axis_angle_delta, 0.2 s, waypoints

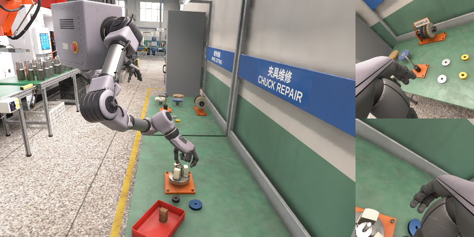R 172 -447 157, 0 1 -100, 47 -88 -1, 50, tips 15 15 124, 23 80 125, 5 80 125, -11 40 65, -27 37 59. L 592 424 350, 0 0 -100, -100 0 0, 96, tips 15 12 123, 26 -105 124, 5 -106 125, -16 -106 122, -40 -102 103. Base. Camera -538 -997 685, 72 61 -34, 66 -75 4

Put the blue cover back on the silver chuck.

right position: -0.7 -4.4 -2.4; rotation: 0.00 0.00 1.00 6.5; gripper: 6.8; thumb: 0.0 -1.0 0.0; index: 0.1 1.0 0.0; middle: 0.0 1.0 0.0; ring: 0.0 0.0 0.0; little: 0.0 0.0 0.0
left position: 0.0 0.1 0.1; rotation: 0.79 -0.56 0.24 0.1
base: 0.0 0.0 0.0
